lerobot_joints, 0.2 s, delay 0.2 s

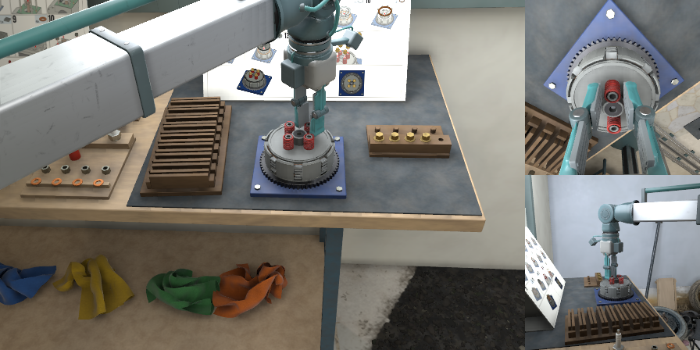R joints 40 89 178 179 0 -89 5, 678 -523 87, 0 -1 -100, -71 -71 0, 24. Torso joints 640. Base. Camera -12 -528 581, 74 10 -66, 9 -99 -5
{"j1.pos": 39.7, "j2.pos": 89.1, "j3.pos": 177.6, "j4.pos": 178.6, "j5.pos": -0.1, "j6.pos": -88.8, "j7.pos": 5.2, "grip.pos": 25, "t1.pos": 640.4, "forward.pos": 0.0, "left.pos": 0.0, "turn_left.pos": 0.0}

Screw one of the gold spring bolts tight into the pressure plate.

{"j1.pos": 39.7, "j2.pos": 90.2, "j3.pos": 177.4, "j4.pos": 178.4, "j5.pos": -0.1, "j6.pos": -89.8, "j7.pos": 4.4, "grip.pos": 34, "t1.pos": 640.5, "forward.pos": -0.1, "left.pos": 0.0, "turn_left.pos": 0.0}
